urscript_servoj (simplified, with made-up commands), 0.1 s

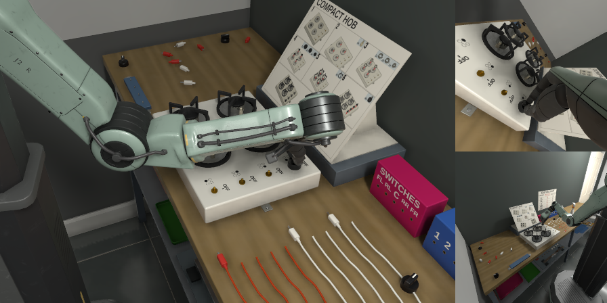R joints 101 30 76 47 -103 -106, 119 -584 901, 15 -27 -95, 97 20 9, 0, tips 19 44 148, 22 68 151, 8 54 76, -13 51 68. Torso joints 676. Base. Camera -621 -313 1559, 76 -12 -64, -15 -99 1
servoj([1.7658, 0.5252, 1.3193, 0.8166, -1.8064, -1.8445])
rq_move(255)
set_thumb([0.019, 0.044, 0.148])
set_index([0.022, 0.068, 0.151])
set_middle([0.008, 0.054, 0.076])
set_ring([-0.013, 0.051, 0.068])
set_torso([0.676])
set_base([0.000, 0.000, 0.0000])

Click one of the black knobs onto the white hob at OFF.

servoj([1.7670, 0.5247, 1.3290, 0.8192, -1.8112, -1.8412])
set_thumb([0.019, 0.048, 0.147])
set_index([0.022, 0.064, 0.150])
set_middle([0.008, 0.053, 0.077])
set_ring([-0.013, 0.051, 0.067])
set_base([0.000, 0.000, -0.0001])
